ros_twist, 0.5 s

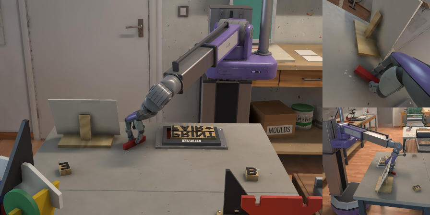R 683 -415 25, -1 -2 -100, -60 -80 2, 14, tips 15 32 122, 24 61 122, 6 62 123, -9 31 78, -18 32 70. Base. Camera 2102 -224 673, -94 -6 -34, -6 100 0

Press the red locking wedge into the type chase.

twist: {linear: {x: 0.000, y: 0.000, z: 0.000}, angular: {x: 0.00, y: 0.00, z: 0.00}}
gripper: {position: 0.000}
thumb: {thumb_x: 0.004, thumb_y: 0.037, thumb_z: -0.018}
index: {index_x: -0.005, index_y: -0.015, index_z: -0.005}
middle: {middle_x: -0.002, middle_y: -0.017, middle_z: -0.010}
ring: {ring_x: 0.000, ring_y: -0.002, ring_z: -0.007}
little: {little_x: 0.004, little_y: -0.004, little_z: -0.008}
cmd_vel: {linear: {x: 0.000, y: 0.000}, angular: {z: 0.000}}
